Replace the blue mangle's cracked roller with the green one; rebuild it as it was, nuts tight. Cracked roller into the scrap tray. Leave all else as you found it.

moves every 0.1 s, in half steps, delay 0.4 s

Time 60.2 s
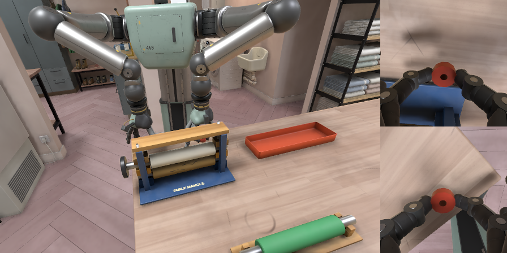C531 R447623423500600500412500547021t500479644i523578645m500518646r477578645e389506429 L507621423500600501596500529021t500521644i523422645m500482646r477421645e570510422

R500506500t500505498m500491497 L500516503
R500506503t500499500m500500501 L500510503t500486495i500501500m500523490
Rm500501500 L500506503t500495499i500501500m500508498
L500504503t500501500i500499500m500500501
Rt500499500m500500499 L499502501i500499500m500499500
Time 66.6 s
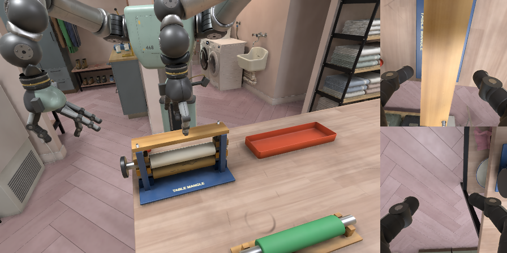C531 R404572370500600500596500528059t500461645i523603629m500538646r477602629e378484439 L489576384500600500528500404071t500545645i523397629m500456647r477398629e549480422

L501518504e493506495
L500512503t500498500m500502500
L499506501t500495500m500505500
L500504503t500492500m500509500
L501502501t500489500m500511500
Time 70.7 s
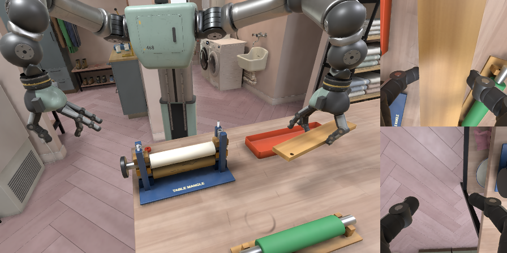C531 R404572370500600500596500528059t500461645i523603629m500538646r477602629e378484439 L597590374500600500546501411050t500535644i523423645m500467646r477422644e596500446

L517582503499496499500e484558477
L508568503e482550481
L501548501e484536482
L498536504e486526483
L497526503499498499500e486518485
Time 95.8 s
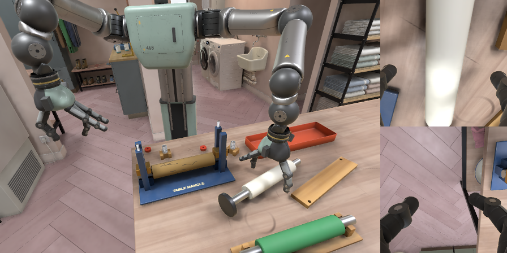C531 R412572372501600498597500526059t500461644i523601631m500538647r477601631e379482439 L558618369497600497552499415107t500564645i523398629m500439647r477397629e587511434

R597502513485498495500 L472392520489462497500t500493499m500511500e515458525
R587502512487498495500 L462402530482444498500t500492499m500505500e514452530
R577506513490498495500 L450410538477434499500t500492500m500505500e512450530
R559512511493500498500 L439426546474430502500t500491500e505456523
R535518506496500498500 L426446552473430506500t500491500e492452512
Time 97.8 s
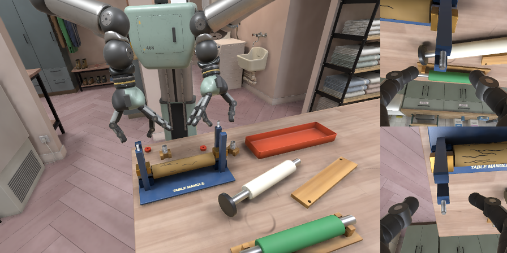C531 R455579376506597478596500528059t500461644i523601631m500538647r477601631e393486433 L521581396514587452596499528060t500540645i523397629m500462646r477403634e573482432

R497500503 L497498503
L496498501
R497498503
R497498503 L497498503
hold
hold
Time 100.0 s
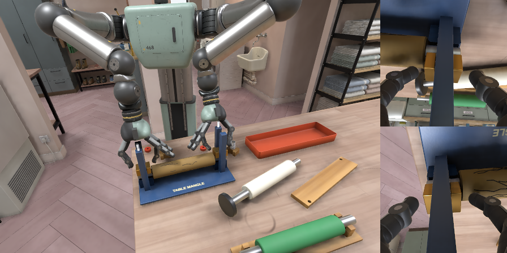C531 R455607377506597478596500527059t500461644i523601631m500538647r477601631e395502428 L520608396512587452597500525060t500540645i523397629m500462646r477400631e570500424

Rt500506499i500501499m500491498r500502498 Lt500496499i500501501m500507499
Rt500515495i500499501m500477492r500499500 Lt500488496i500505504m500521493r500500499
Rt500525491i500497503m500462483r500497503 Lt500477492i500506505m500536485r500503502
Rt500528488i500494505m500458479r500495504 Lt500472489i500506505m500541480r500505504
Rt500530488i500493505m500457478r500495504 Lt500470489i500506505m500543480r500505503
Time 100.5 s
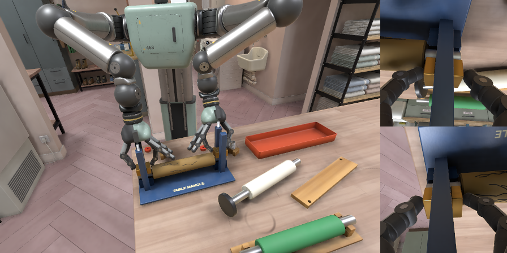C531 R455608376506597478596500527043t500469646i523600631m500530647r477600631e395503428 L520609396512587452597500525043t500531645i523397629m500470647r477400632e571503424

Ri500494505m500457479r500495504 Li500506505r500503502
Ri500495503r500495503 Li500507505r500502501
R501496504i500494504 L498496504i500507504
Rr500497502
Ri500495503r500494503 L498496504499500499500i500505503r500497498
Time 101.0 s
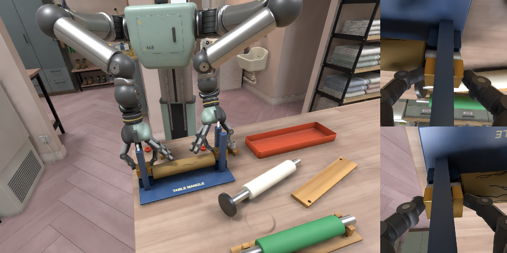C531 R455608376506597478596500527040t500470644i523593637m500528646r477594637e395503428 L520609396512587452597500525040t500530644i523405635m500472646r477410639e571503424

Li500507504
hold
R500492506i500498501r500495502 L498494504
R500484506i500498501r500495502 L498484504
R498472504 L498470504i500502501m500543479
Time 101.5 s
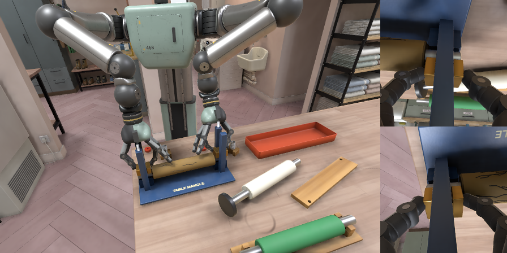C531 R455608376506597478596500527040t500470644i523586642m500528646r477586641e395503428 L520609396512587452597500525040t500530644i523414641m500472646r477415643e571503423

R498454504 L497452506
R500440506i500498501r500498501e501464507 L498438507
R500434503e503460509 L497434506
R500432503e501462510 L497434506
R498430504 L497434506500500500500e511458520
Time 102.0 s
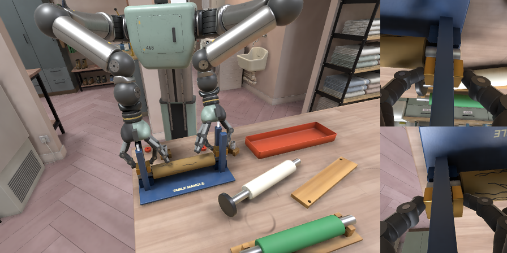C531 R455605376506598479596500527040t500470644i523583643m500528646r477579644e394500428 L520605396512587452597500525040t500530644i523420644m500472646r477415642e572500425

R498428504 L497434506e502444523
R500428503 L497434506e498440524
R498432504 L496436504e506452524
R498434504 L496438504e509462524
R496440501 L496448501500500500500e502462523
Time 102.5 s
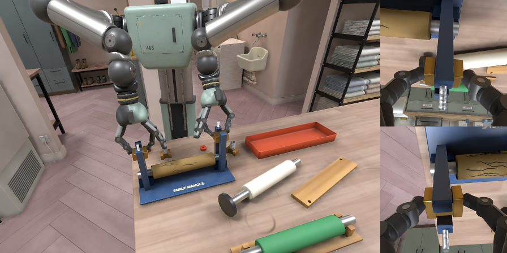C531 R455588377506597479596500527040t500470644i523581644m500528646r477578645e393489432 L520589396512587452597500525040t500530644i523420645m500472646r477415642e574488430

R489450500 L495464494e499474514
R475462499 L489482483e494490500
R452474498 L483504467500504500500e488508487
R429484497 L476522451500508500500e485522475
R412496497 L471538439500512500500e483534470
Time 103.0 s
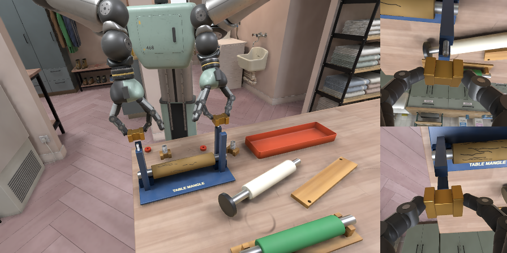C531 R455571377506597478596500527040t500470644i523581644m500528646r477578645e392481435 L520574396512587452597500525040t500530644i523420645m500472646r477414642e575477437

R400504495500502500500 L467548429500516500500e481542465
R395510496 L466552422499520501500e484552465
R401508496 L468552421499522501500e488562467
R401510496 L469554422499522501500e483564467
R408508495 L469552422497520500500e474552469
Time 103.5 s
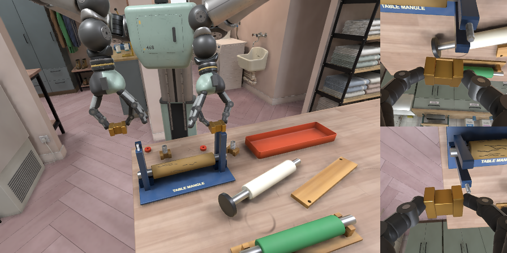C531 R438567375506597478596500526040t500470644i523581644m500528646r477578645e379480441 L514580383509587452598500518040t500530644i523420645m500472646r477414642e571483430

R421506497 L468552421497520500500e467546470
R436504499 L466556422497522500500e461548470
R459502500 L469558425496522501500
R477500502 L473564430497520503500
L477568437496520501500
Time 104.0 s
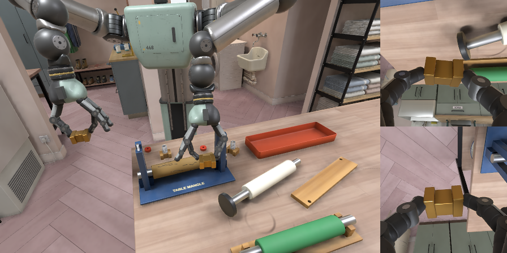C531 R414571373506597479597500526040t500470644i523581644m500528646r477578645e366482447 L506594363500588452600500501040t500530644i523420645m500472646r477414642e567495423

Re507502493 L479568448496518501500e464572482
L486562467497512500500e475570488
L492550483
L495532494499502501500
L499522501
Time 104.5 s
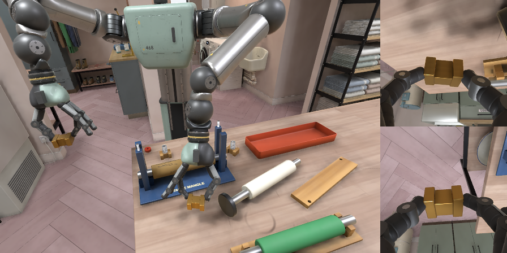C531 R403572372506598479597500526040t500470644i523581644m500528646r477578645e361483450 L496615341490587452598500480040t500530644i523420645m500472646r477414642e555513415

L501512504
L501510504t500481494m500530489r500498499
L500506503t500495499m500508499r500499500
L500504503t500501500m500500501
Lm500499500r500501500
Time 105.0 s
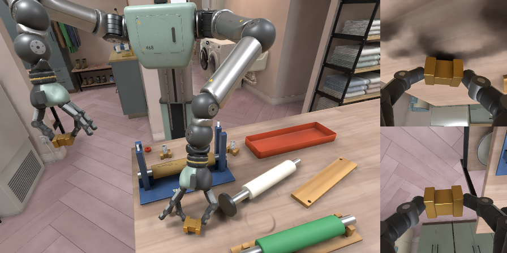C531 R403572372506598479597500526040t500470644i523581644m500528646r477578645e361483450 L494626337488587452597501476040t500530644i523420645m500472646r477414642e552521414

Lt500500499
Lt500500499m500500499
Lt500503500i500499499m500497500r500496497
Lt500508501i500490494m500492500r500494496
Lt500509501i500486492m500492500r500488492
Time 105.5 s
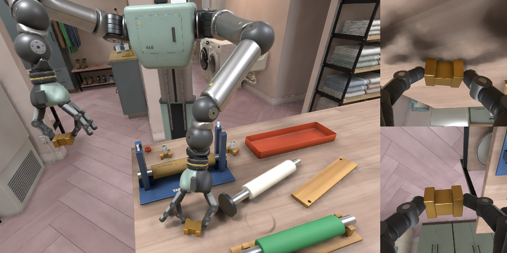C531 R403572372506597479597500526040t500470644i523581644m500528646r477578645e361483449 L494628337488587452597501476045t500532645i523420645m500470647r477416643e551522414

Lt500506501i500486492m500495500r500482487
Lt500502500i500487491r500485489
L503498503i500491493
R503496503 L504498502r500494495
Li500496497r500494496
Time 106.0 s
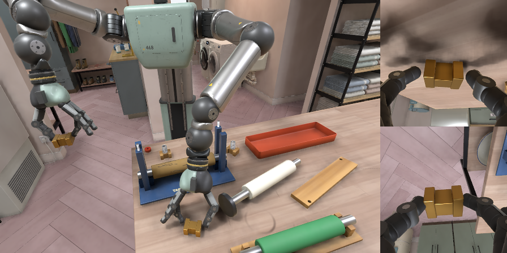C531 R403572372506598479597500526040t500470644i523581644m500528646r477578645e361483449 L494628337488587452597501476058t500539645i523410639m500463647r477415643e551522414

hold
Lr500491492
Li500498498
L500494503
L500488503
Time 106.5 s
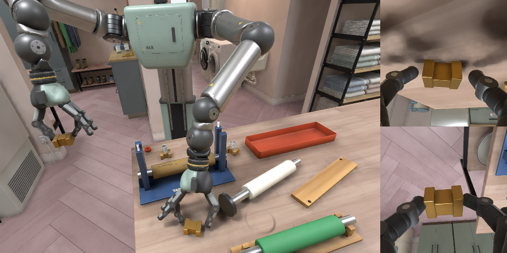C531 R404572372506598479597500526040t500470644i523581644m500528646r477578645e361483449 L494628337488587452597501476060t500539645i523399631m500462647r477405636e551522415

L500480503
L501472501
L501472501
L501480504
hold
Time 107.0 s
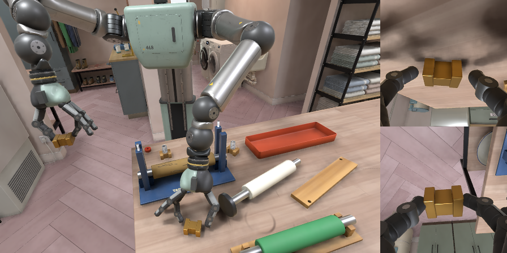C531 R404572372506598479597500526040t500470644i523581644m500528646r477578645e361483449 L494628337488587452597501476060t500539645i523399631m500462647r477398629e552522415

L501494501
hold
hold
hold
Lt500503501i500500499m500497501r500502502
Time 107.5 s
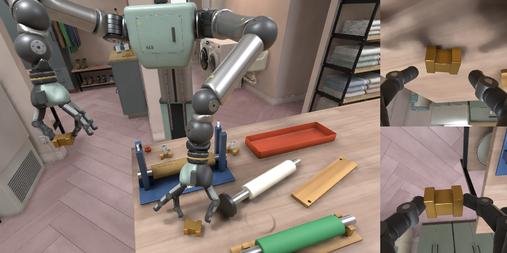C531 R404572372506598479597500526040t500470644i523581644m500528646r477578645e361483449 L494623337488587452597501476060t500539645i523399631m500462647r477397629e553519415

Lt500513503i500507505m500487502r500510508
Lt500525503i500516511m500477502r500520514
Lt500529500i500520512m500475500r500525515
Lt500525498i500513507m500477498r500520511
Lt500516497i500505502m500485498
Li500499498r500505502
Li500496497m500497499
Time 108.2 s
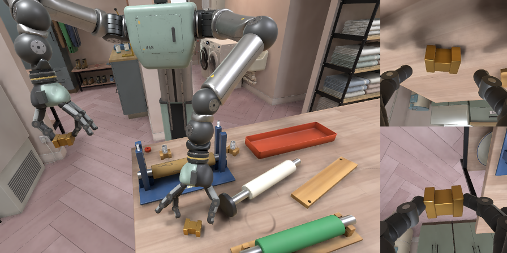C531 R404572372506598479597500526040t500470644i523581644m500528646r477578645e361483449 L495622337488587452597501476093t500555648i523413642m500445649r477410639e553519415

Lt500500499i500499498m500500499r500501500
L501490504t500496500i500503498m500504500r500504500
L500480506500502500500t500493499i500505497m500507500r500507500
L498464515503510494500t500491499i500508497m500509500r500510500
L496450531509520486500t500490499i500505497m500510499r500510499e490456498
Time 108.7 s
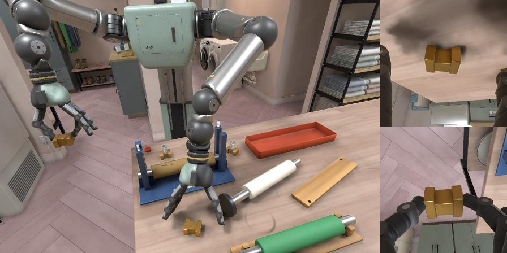C531 R404572372506598479597500526040t500470644i523581644m500528646r477578645e361483449 L495622337488587452597501476126t500575646i523428649m500426647r477426647e553519415

L492440551516534479500t500491500i500506499m500511500r500510500e486438499
L489440573521548472500t500492500i500508500m500511500r500510500e482434501
L488444590525558471500t500493500i500510500m500511500r500511500e479434503
L488454596528562471500t500494500i500511500m500511500r500511500
L486462600529564476500t500493500i500511500m500511500r500511500
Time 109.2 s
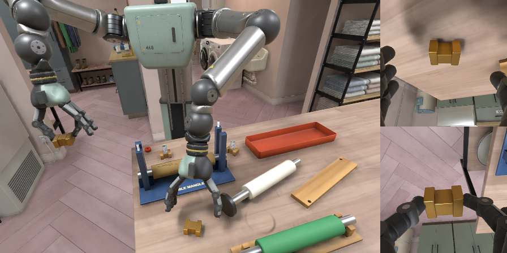C531 R404572372506598479597500526040t500470644i523581644m500528646r477578645e361483449 L494614341488589457594495465107t500564645i523438647m500439647r477439647e554509415

R501494501 L486468603530564480500t500493500i500510500m500505500r500505500
L488480596527556485500t500492500i500504500m500504500r500505500
L489490582523546490500t500491500i500504500
L493506563517534492500t500498500m500503500r500503500
L497520541510518496500t500502500i500500499m500501500r500501500
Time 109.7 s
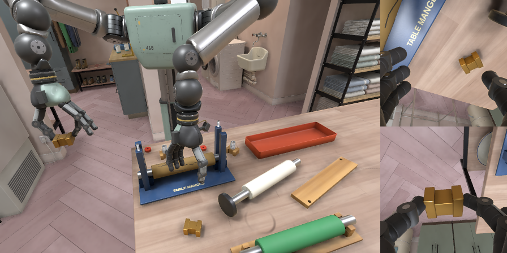C531 R404572372506597479597500526040t500470644i523581644m500528646r477578645e361483449 L491601366495599484558489419082t500554645i523453647m500455647r477455647e549494417

L499526523t500500499i500501500
L500524508501502501500t500495499e500530492
L501516504i500501500e500530492
Lt500489500i500506500m500506500r500506500
L501498501t500499500i500501500m500501500r500500499
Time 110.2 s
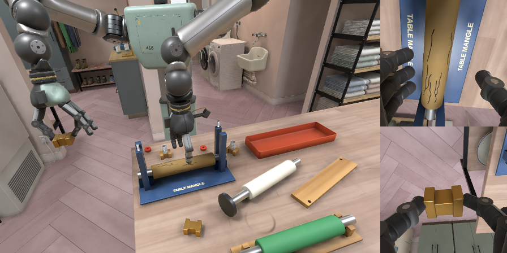C531 R403572372506597479597500526040t500470644i523581644m500528646r477578645e361483449 L489602383500600500528500404074t500549646i523457647m500458647r477458647e546493417

Lt500500501i500499500m500499500r500499500
Lt500502500
L498504504500502500500
L494510508499504499500
L494524508
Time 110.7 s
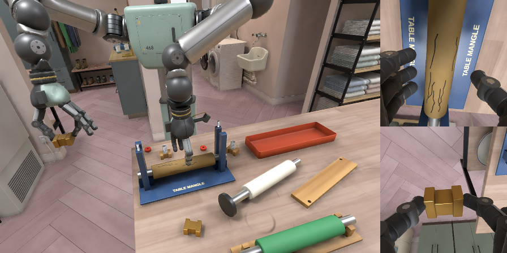C531 R404572372506598479597500526040t500470644i523581644m500528646r477578645e361483449 L489605384500600500528500404064t500542645i523460647m500460647r477460646e547496416

L495536507500502500500
L498536504500502500500
L501526504
L501518504
L501512501t500499500i500501500m500501500r500501500
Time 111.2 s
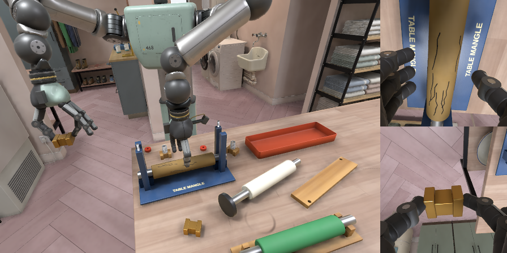C531 R404572372506597479597500526040t500470644i523581644m500528646r477578645e361483449 L488608384500600500526500403068t500543645i523458647m500458647r477458647e546497415

L501506501t500496500i500504500m500504500r500504500
L503504503t500492500i500508500m500508500r500508500
L503504503t500490500i500510500m500510500r500510500
Lt500488500i500511500m500511500r500511500
Lt500488500i500512500m500512500r500511500
